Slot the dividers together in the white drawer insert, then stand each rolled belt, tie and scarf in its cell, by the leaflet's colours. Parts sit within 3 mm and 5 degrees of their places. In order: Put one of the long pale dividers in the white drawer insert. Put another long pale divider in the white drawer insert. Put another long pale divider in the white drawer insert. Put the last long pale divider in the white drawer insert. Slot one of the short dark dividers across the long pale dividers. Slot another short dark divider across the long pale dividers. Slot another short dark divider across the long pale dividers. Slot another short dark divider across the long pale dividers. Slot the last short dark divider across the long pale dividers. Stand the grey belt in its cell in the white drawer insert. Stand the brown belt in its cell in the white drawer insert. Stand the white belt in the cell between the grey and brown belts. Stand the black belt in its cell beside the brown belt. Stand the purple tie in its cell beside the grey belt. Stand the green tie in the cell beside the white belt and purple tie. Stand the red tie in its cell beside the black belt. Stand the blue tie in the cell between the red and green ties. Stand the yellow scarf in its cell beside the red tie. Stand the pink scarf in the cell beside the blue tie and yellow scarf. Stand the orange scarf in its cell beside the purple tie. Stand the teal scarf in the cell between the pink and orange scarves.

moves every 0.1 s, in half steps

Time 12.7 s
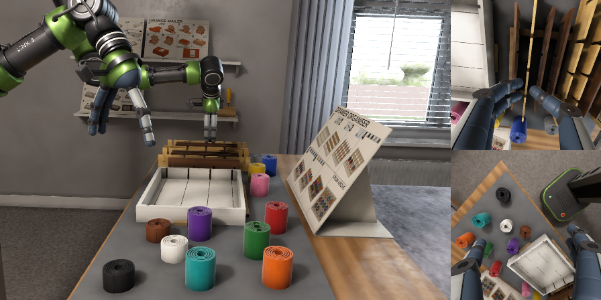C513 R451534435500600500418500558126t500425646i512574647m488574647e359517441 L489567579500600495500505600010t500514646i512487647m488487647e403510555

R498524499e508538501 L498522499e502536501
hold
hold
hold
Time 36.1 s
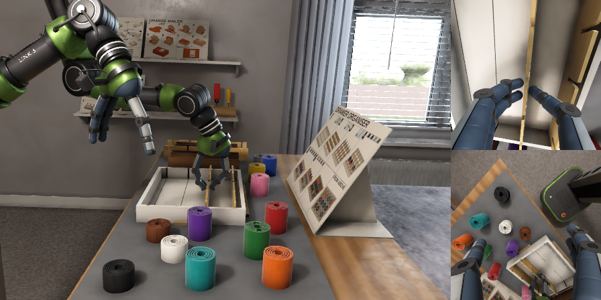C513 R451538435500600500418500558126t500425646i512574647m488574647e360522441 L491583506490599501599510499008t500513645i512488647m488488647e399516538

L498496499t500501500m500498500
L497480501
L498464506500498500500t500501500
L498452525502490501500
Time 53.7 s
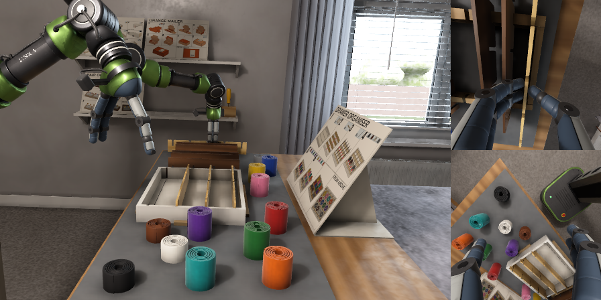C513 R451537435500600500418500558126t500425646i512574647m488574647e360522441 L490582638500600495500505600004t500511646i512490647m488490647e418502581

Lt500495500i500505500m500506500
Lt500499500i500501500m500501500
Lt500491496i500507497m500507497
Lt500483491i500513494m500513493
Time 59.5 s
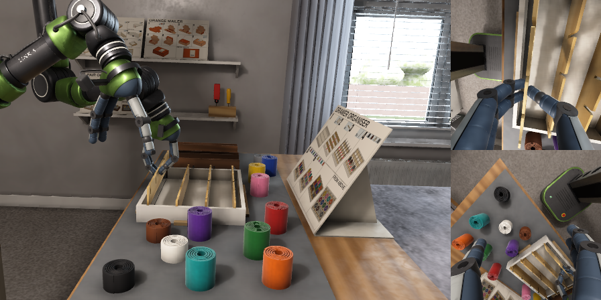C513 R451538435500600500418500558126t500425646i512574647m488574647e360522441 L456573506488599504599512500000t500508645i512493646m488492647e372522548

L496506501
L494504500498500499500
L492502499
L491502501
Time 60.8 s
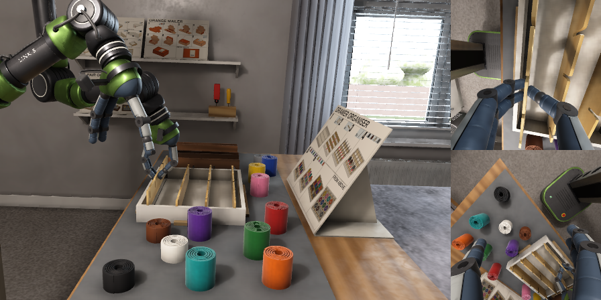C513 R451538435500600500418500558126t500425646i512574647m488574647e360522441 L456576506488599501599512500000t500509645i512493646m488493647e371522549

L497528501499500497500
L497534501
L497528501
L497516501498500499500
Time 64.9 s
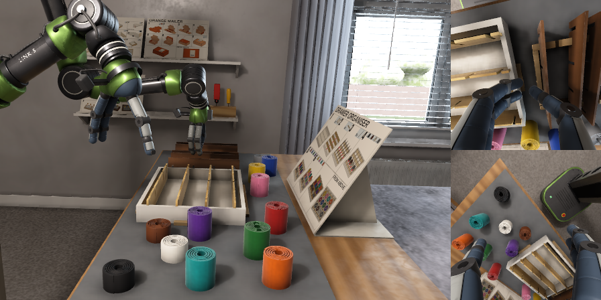C513 R451538435500600500418500558126t500425646i512574647m488574647e360522441 L480572561498600496522505597010t500514645i512487647m488486647e390519550

L519510549501466498500
L517516542501470498500
L515524535501474498500
L511532529500480500500
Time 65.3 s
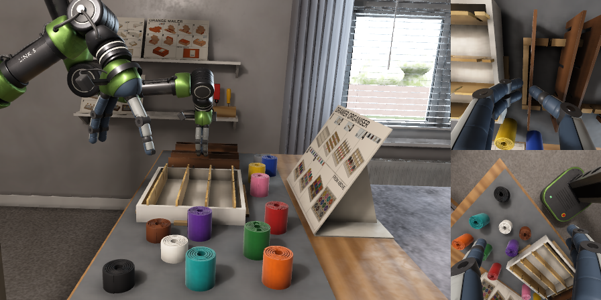C513 R451537435500600500418500558126t500425646i512574647m488574647e360522441 L484575569500600496504504600010t500514645i512487647m488486647e396518552

L507534517500488500500
L501534509
L499526502
L498516499
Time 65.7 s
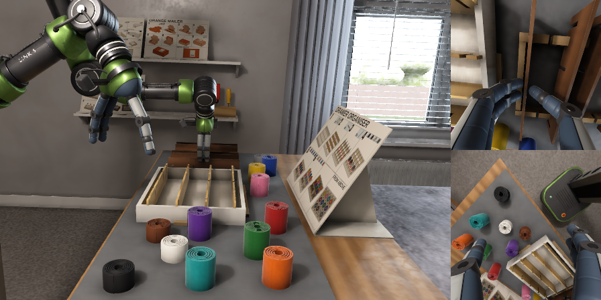C513 R451537435500600500418500558126t500425646i512574647m488574647e360522441 L484581571500600496500504600010t500514645i512487647m488486647e398517552

hold
hold
hold
Lt500497501i500504500m500505500
Lt500496501i500505500m500506500
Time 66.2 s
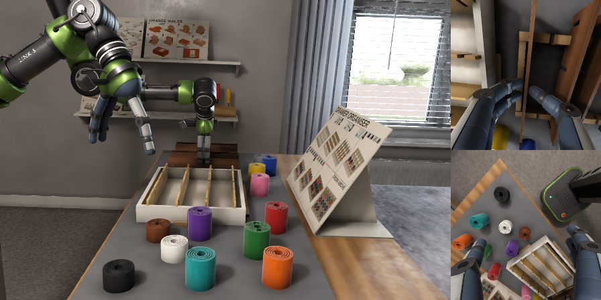C513 R451538435500600500418500558126t500425646i512574647m488574647e360522441 L484582570500600496501504600007t500513646i512489647m488488647e398517552

Lt500495500i500505500m500506500
Lt500494500i500505500m500506500
Lt500498499i500501499m500502499
Lt500490495i500507496m500508496
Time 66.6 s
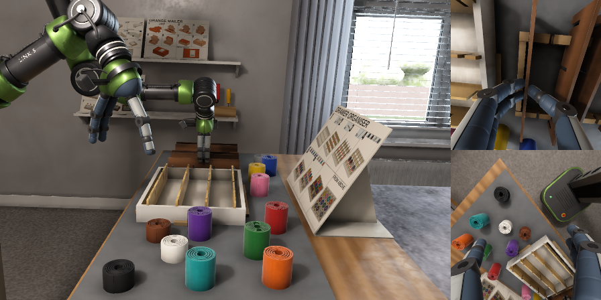C513 R451537435500600500418500558126t500425646i512574647m488574647e360522441 L484582570500600496501504600002t500510646i512491647m488491647e398517552

Lt500483490i500513493m500514492
Lt500478488i500517492m500518491
L498496499
L498480499t500480489
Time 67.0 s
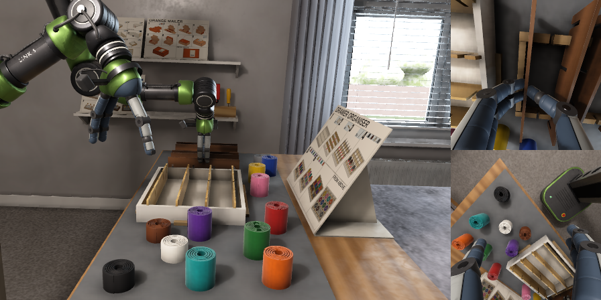C513 R451537435500600500418500558126t500425646i512574647m488574647e360522441 L484582570500600496501504600000t500508645i512492646m488492647e398517552

L498460499
L498436499
L497422490
L497422465
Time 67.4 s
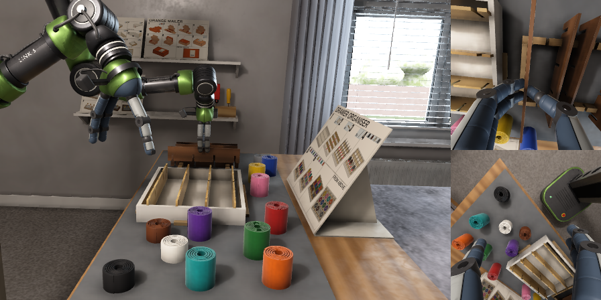C513 R451537435500600500418500558126t500425646i512574647m488574647e360522441 L484570569500600496501504600000t500508645i512492646m488492647e398517552

L496434433498498499500
L495454405
L496472386498500499500
L495484375496500499500
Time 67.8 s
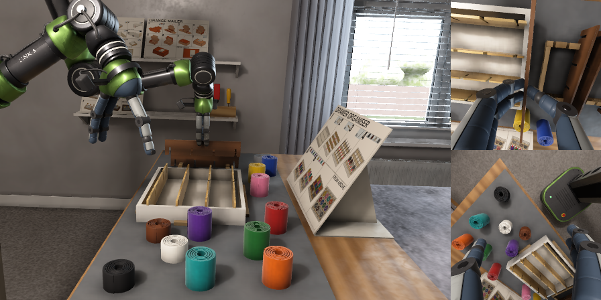C513 R451538435500600500418500558126t500425646i512574647m488574647e360522441 L484563552501600495500505600000t500508645i512492646m488492647e398517548

L493492368
L491498368494500498500
L492500366493500495500
L494498366493500495500
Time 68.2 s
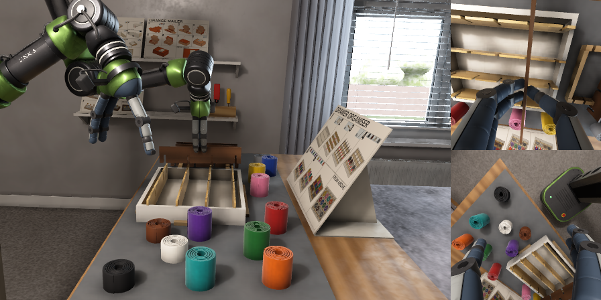C513 R451538435500600500418500558126t500425646i512574647m488574647e360522441 L483562528503600492500508600000t500508645i512492646m488492647e399516542

L494498366493500495500
L493498368492500497500
L493500370
L494500377494500500500
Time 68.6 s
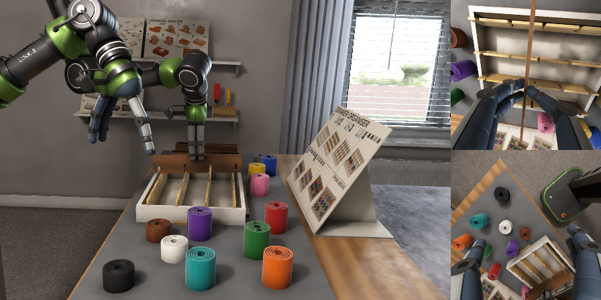C513 R451538435500600500418500558126t500425646i512574647m488574647e360522441 L483562504505599489500511599000t500508645i512492646m488492647e403513534

L494502385
L495506394496500501500
L496508403496500501500
L496512416
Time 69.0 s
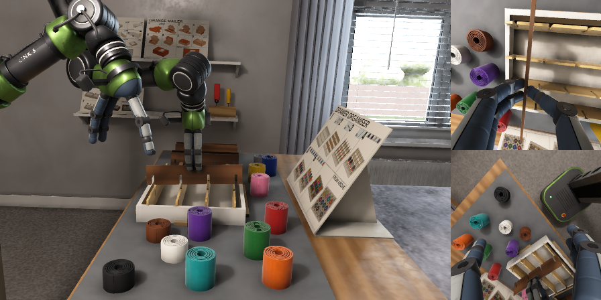C513 R451538435500600500418500558126t500425646i512574647m488574647e360522441 L482564485504599487500513599000t500508645i512492646m488492647e408509524

L495516430497500503500
L497518454500500506500
L498516476504502508500
L499512491504500508500
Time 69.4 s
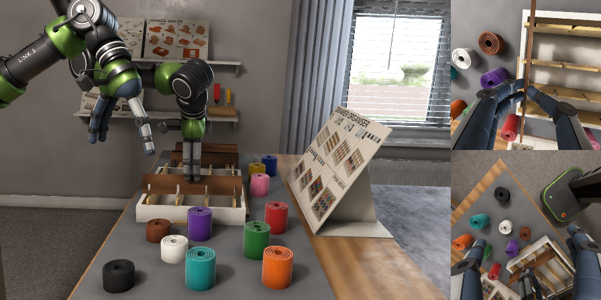C513 R451538434500600500418500558126t500425646i512574647m488574647e360522441 L482567477500599488500512599000t500508645i512492646m488492647e412504518

L498506499502500505500
hold
hold
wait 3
L497498501502502501500
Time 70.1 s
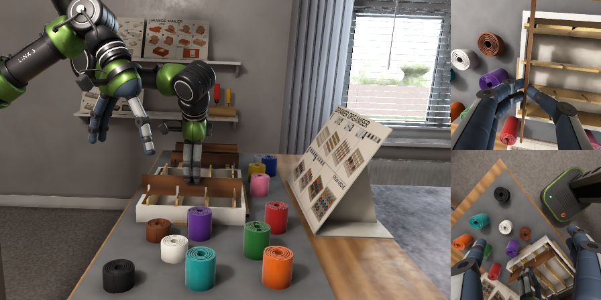C513 R451538435500600500418500558126t500425646i512574647m488574647e360522441 L482568477499599489500511599000t500508645i512492646m488492647e413502517

L497500501506504500500
L497504501t500481490i500517492m500518491
L497510501
L497516501499500502500
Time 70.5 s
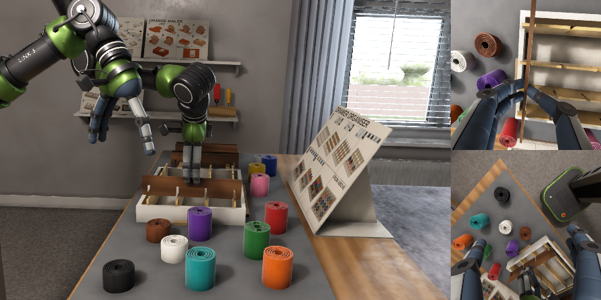C513 R451538434500600500418500558126t500425646i512574647m488574647e360522441 L482569477498600492501508600000t500508645i512492646m488492646e414502516

L497516501
L499516502499500502500
L499514502
L502510501
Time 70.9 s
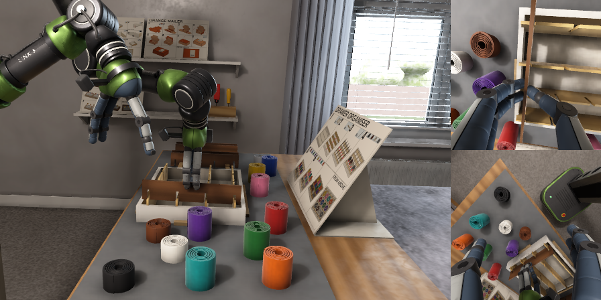C513 R451538435500600500418500558126t500425646i512574647m488574647e360522441 L482572477497600492501508600000t500508645i512492646m488492646e415500515

L502508501
L502508501
L499508502
L497510501499500496500
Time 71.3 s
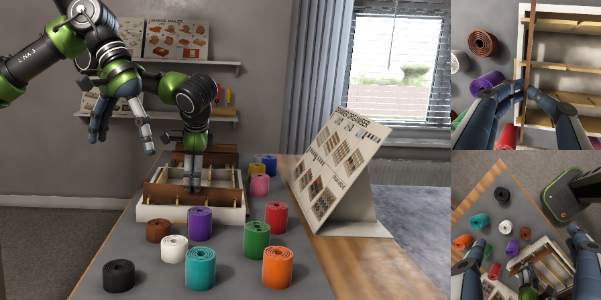C513 R451538434500600500418500558126t500425646i512574647m488574647e360522441 L482574477497600492501508600000t500508645i512492646m488492646e416500515

L495514502
L495520502499500496500
L495524502
L496526501501500498500
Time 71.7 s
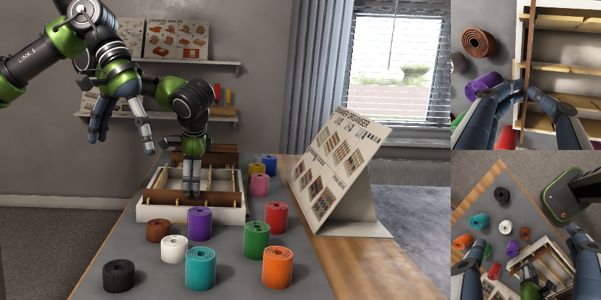C513 R451538435500600500418500558126t500425646i512574647m488574647e360522441 L482578477499600492501508600000t500508645i512492646m488492646e415500515

L497524501
L497520501
L497514501
L497508501
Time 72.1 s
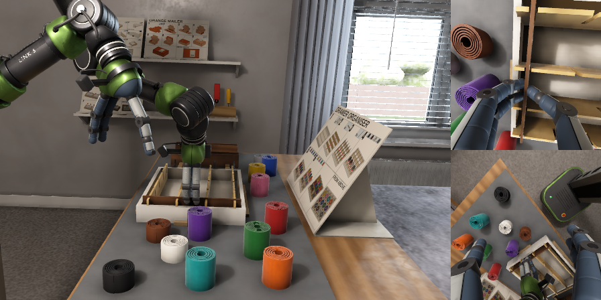C513 R451538435500600500418500558126t500425646i512574647m488574647e360522441 L482582477500600492501508600000t500508645i512492646m488492646e416499514

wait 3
Lt500490496i500509497m500510496
Lt500501500i500501500m500501500
Lt500501500i500499500m500499500
Lt500502500i500497500m500497500
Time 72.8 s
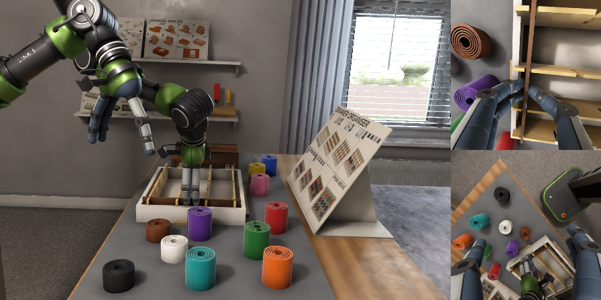C513 R451538434500600500418500558126t500425646i512574647m488574647e360522441 L482582477500600492501508600003t500511645i512491647m488491647e416499514

Lt500502500i500496500m500496500
hold
Li500499500
Li500499500m500498500
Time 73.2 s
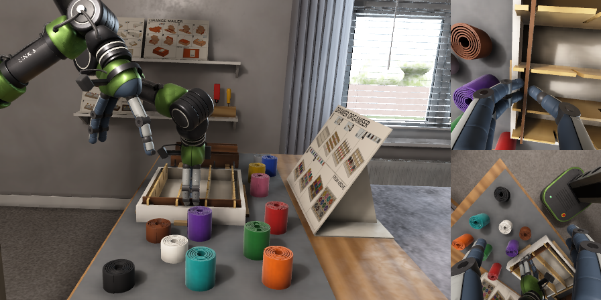C513 R451538435500600500418500558126t500425646i512574647m488574647e360522441 L482582477500600492501508600007t500512645i512488646m488489646e416499514

L497488501m500498500
L499472504m500498500
L500456519t500501500
L500450542
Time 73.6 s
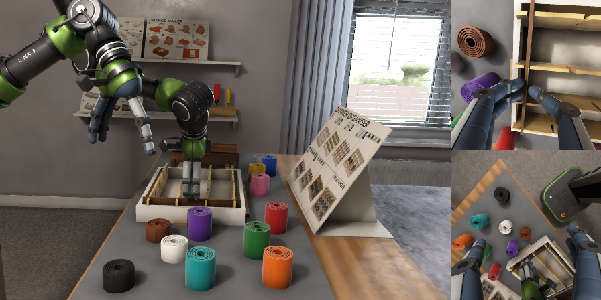C513 R451538434500600500418500558126t500425646i512574647m488574647e360522441 L482577478500600492501508600009t500513645i512488646m488487646e415501515

L498456571t500502500i500499500
L499468593
L501480611
L502488621503498499500
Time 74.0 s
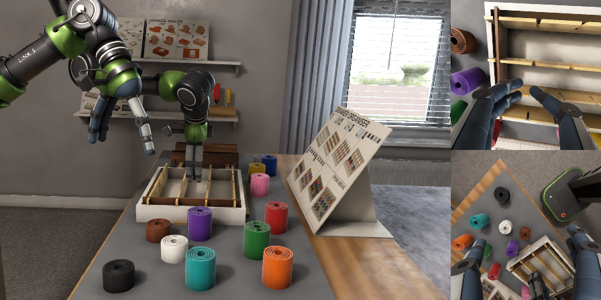C513 R451538435500600500418500558126t500425646i512574647m488574647e360522441 L482572492500600491501509600010t500514645i512487646m488487646e409508525

L501494630
L500496633
L501498636
L501498636502500501500
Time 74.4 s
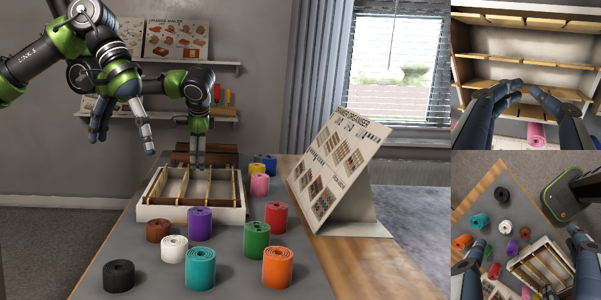C513 R451538435500600500418500558126t500425646i512574647m488574647e360522441 L483571519500600492501508600011t500515645i512487646m488487646e403514536

L503500637
L502500634504500499500
L502500634
L502498634
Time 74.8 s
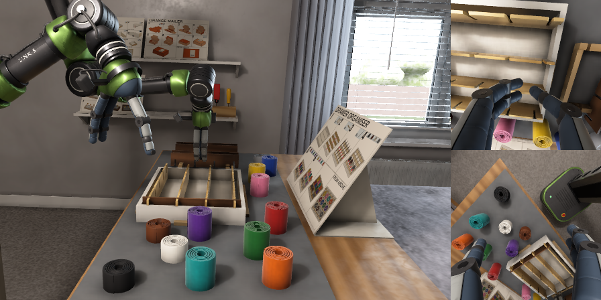C513 R451538435500600500418500558126t500425646i512574647m488574647e360522441 L483571543500600493501507600011t500515645i512487646m488487646e399516544

L502498634
L500500632
L501502623504498499500
L501506617
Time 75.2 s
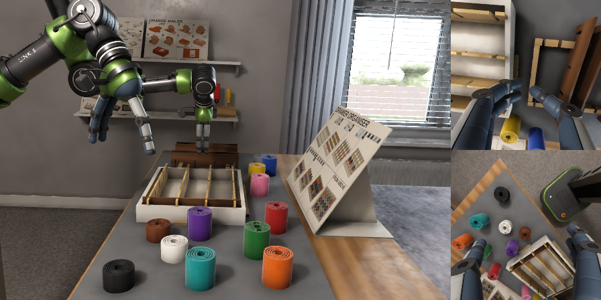C513 R451537435500600500418500558126t500425646i512574647m488574647e360522441 L484572566500600494500506600011t500515645i512487646m488487646e397517551

L501510604
L500514596
L499518580
L500526566
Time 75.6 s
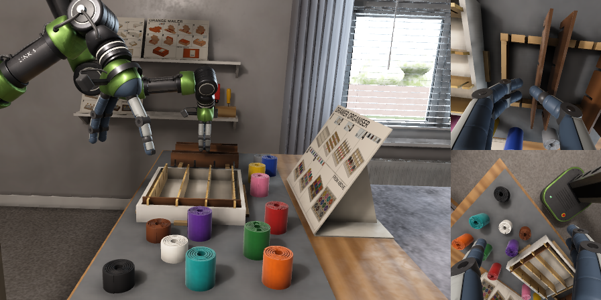C513 R451537435500600500418500558126t500425646i512574647m488574647e360522441 L484575583500600495500505600011t500515645i512487646m488487646e398517556

L499532544
L498534525
L499530510
L499522502
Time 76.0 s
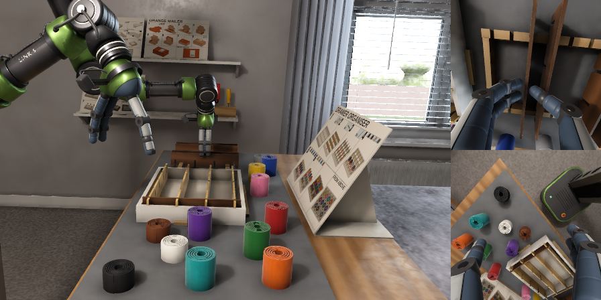C513 R451537435500600500418500558126t500425646i512574647m488574647e360522441 L484581587500600495500505600011t500515645i512487646m488487646e399516557

L498512499
hold
hold
hold
Lt500496500i500504500m500504500
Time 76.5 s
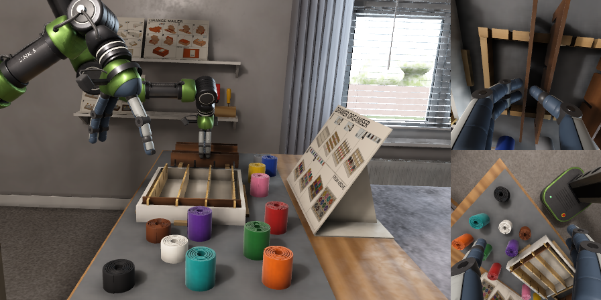C513 R451537435500600500418500558126t500425646i512574647m488574647e360522441 L484582587500600495500505600011t500514645i512487646m488487646e400516557

Lt500495500m500505500
Lt500495500i500505500
Lt500495500i500505500m500505500
Lt500500499i500505500m500501500
Lt500492496i500505497m500506497
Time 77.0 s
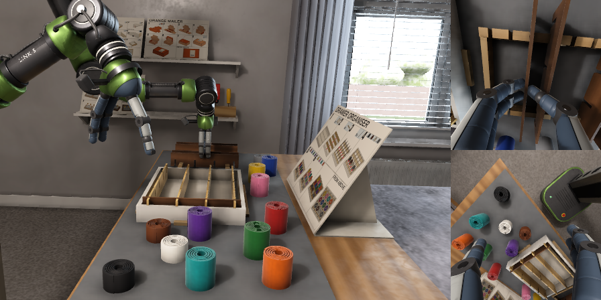C513 R451537435500600500418500558126t500425646i512574647m488574647e360522441 L484582587500600495500505600002t500510646i512491647m488491647e400516557

Lt500484492i500511494m500512494
Lt500478488i500515492m500516492
L498496499
L498480499t500480489m500516492
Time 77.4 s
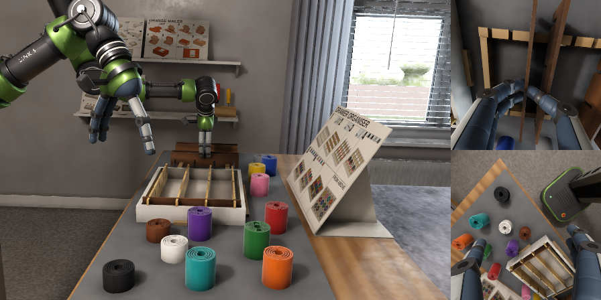C513 R451537435500600500418500558126t500425646i512574647m488574647e360522441 L484582587500600495500505600000t500508644i512492646m488492646e400516557

L498462499i500516492
L499438497t500481490
L496424492
L497422467
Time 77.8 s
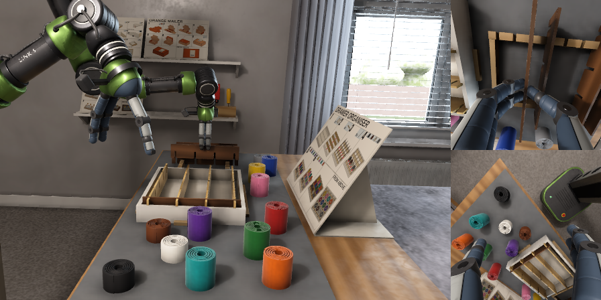C513 R451537435500600500418500558126t500425646i512574647m488574647e360522441 L484573587500600495500505600000t500508644i512492646m488492646e399517557

L496434439
L496452409497500501500
L496470391
L494484377
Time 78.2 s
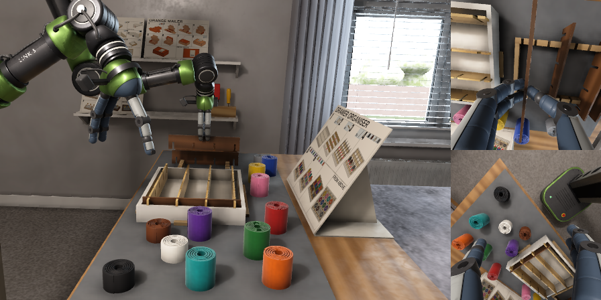C513 R451537435500600500418500558126t500425646i512574647m488574647e360522441 L484563573500600495500505600000t500508644i512492646m488492646e398517553

L494492373497500501500
L493496370496500501500
L493496368
L493498368494500498500
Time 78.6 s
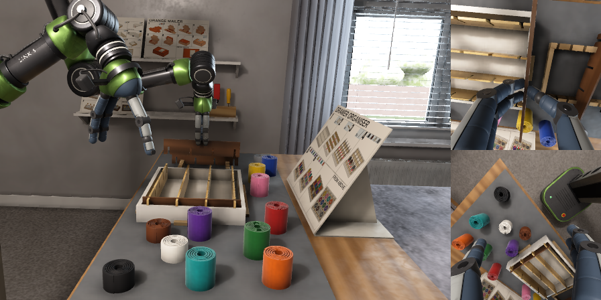C513 R451537435500600500418500558126t500425646i512574647m488574647e360522441 L483562550500600494500506600000t500508644i512492646m488492646e398517547

L495498369
L494500371494500498500
L494500373
L494500377494500498500
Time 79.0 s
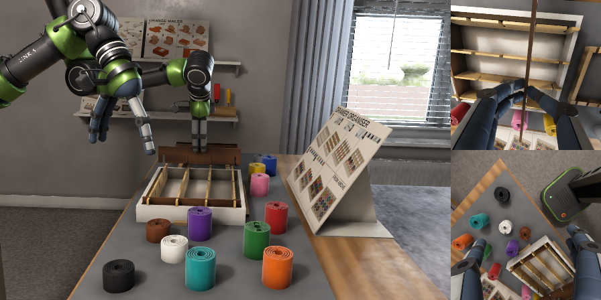C513 R451538435500600500418500558126t500425646i512574647m488574647e360522441 L483562526502600492500508600000t500508644i512492646m488492646e400515540

L492502383
L493504394496500501500
L494508402496500501500
L496512414
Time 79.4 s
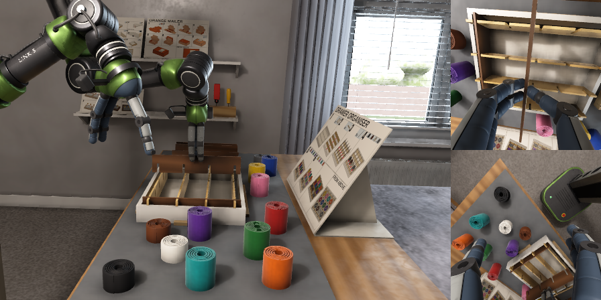C513 R451538435500600500418500558126t500425646i512574647m488574647e360522441 L482563506502599490500510599000t500508644i512492646m488492646e404513533

L497516425497500501500
L498518446497500503500
L497518467499500504500
L496514486501502504500
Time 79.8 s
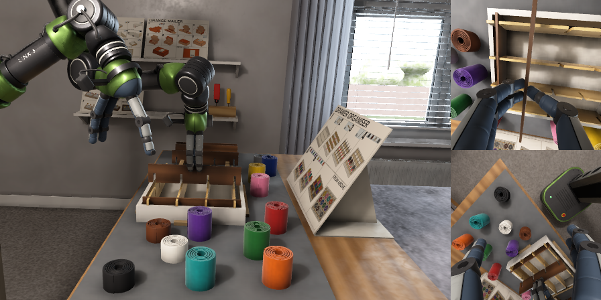C513 R451538434500600500418500558126t500425646i512574647m488574647e360522441 L482567495500599489500511599000t500508644i512492646m488492646e407510528

L498508495
hold
hold
hold
L497504501502500501500
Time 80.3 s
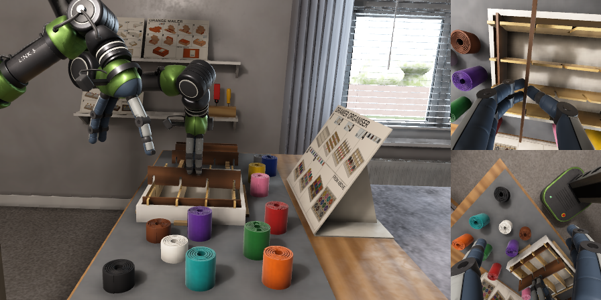C513 R451538435500600500418500558126t500425646i512574647m488574647e360522441 L482568494499599489500511599000t500508644i512492646m488492646e408509527

L497512501504500501500
L498516499504500501500
L497518501
L497516501501500503500
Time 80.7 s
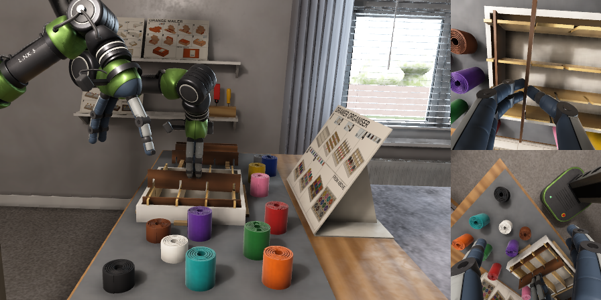C513 R451538435500600500418500558126t500425646i512574647m488574647e360522441 L482571494498600491500509600000t500508644i512492646m488492646e409508526

L497514501
L502510501
L504508501
L502508501
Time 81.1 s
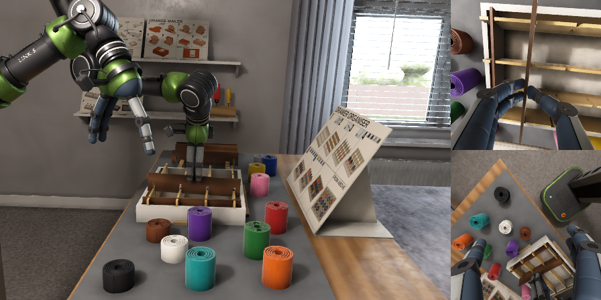C513 R451538435500600500418500558126t500425646i512574647m488574647e360522441 L482573494497600491500509600000t500508644i512492646m488492646e410508526

L499508502499500497500
L497512501499500496500
L496514501499500496500
L496518501499500496500
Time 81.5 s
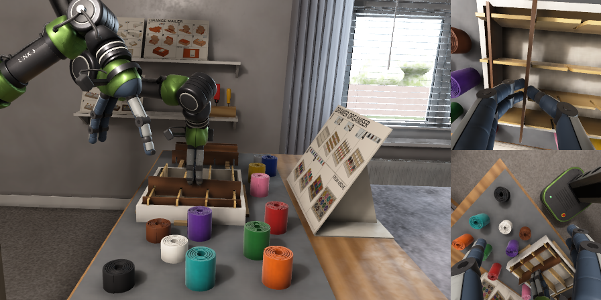C513 R451538435500600500418500558126t500425646i512574647m488574647e360522441 L482575494499600491500509600000t500508644i512492646m488492646e409508526

L495522502499500496500
L495526502t500482491i500517492m500517492
L497526501
L497522501
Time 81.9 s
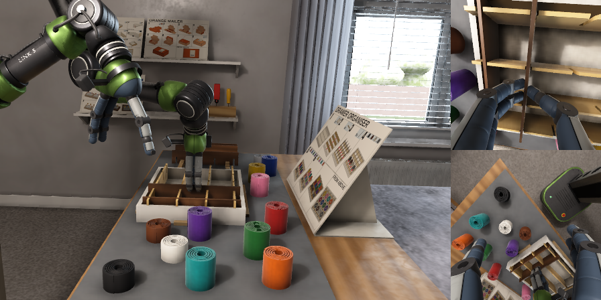C513 R451538435500600500418500558126t500425646i512574647m488574647e360522441 L482580494500600491500509600000t500508644i512492646m488492646e409509526

L498516499
L497508501
hold
hold
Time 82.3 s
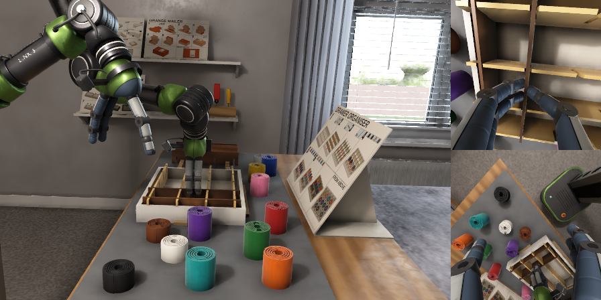C513 R451538435500600500418500558126t500425646i512574647m488574647e360522441 L482582494500600491500509600000t500508644i512492646m488492646e409508526

L499504502
L500508500
L500510500
hold
L499508502
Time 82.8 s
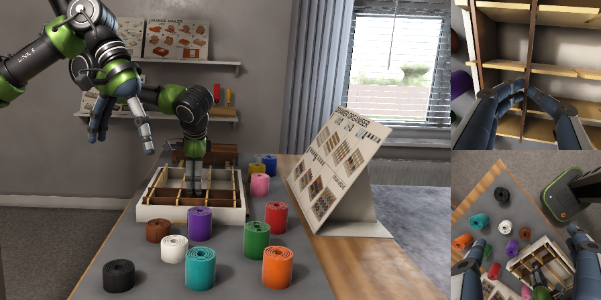C513 R450537435500600500418500558126t500425646i512574647m488574647e360522441 L482582494501600491500509600000t500508644i512492646m488492646e409508525

hold
hold
Lt500486494i500513494m500513494
Lt500495498i500504498m500504498
